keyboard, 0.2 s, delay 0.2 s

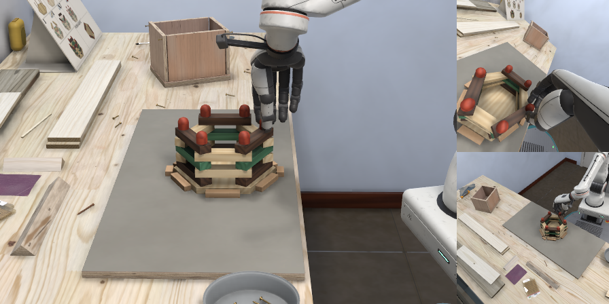R 70 595 1466, 0 100 0, -4 0 100, 20, tips 19 47 176, 30 90 178, 6 87 176, -18 86 173, -39 89 155. Base. Camera 736, 0 42 91, 100 1 0

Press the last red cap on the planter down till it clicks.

> r7 z41 thumb 1 -14 1 index 0 12 0 middle 0 13 1 ring 0 11 0 little 0 12 1
